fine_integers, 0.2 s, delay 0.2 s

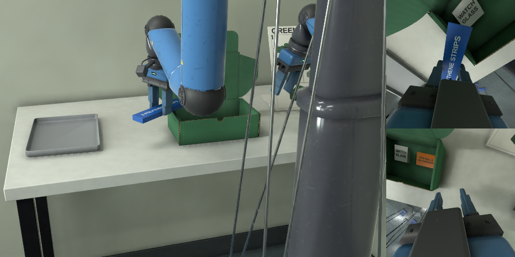R 370 -112 141, 28 19 -94, 39 -92 -8, 45. L 406 245 103, 5 1 -100, -82 -57 -5, 39. Base. Camera -843 494 537, 90 -25 -36, -27 -96 0
36974,-11203,14104,-29099,-5676,-4741,4454,40603,24468,10287,-27535,14417,-611,3895,0,0,0

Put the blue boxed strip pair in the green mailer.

36975,-11199,14106,-29095,-5676,-4745,4454,39845,13148,10975,-23706,20159,-947,0,-1,-5,-1
